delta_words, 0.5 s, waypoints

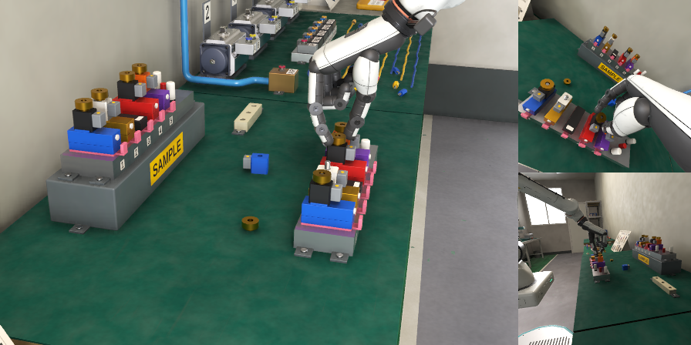R 138 399 1041, 0 100 -1, -97 0 26, 0, tips 3 51 177, 40 83 179, 9 63 98, -14 59 88, -31 57 80. Base. Camera 517, 1 41 91, 100 -2 0

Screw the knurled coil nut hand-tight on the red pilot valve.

R right 0 close 1t515509498i492489496m500500500r500500500l500500500 B500500500
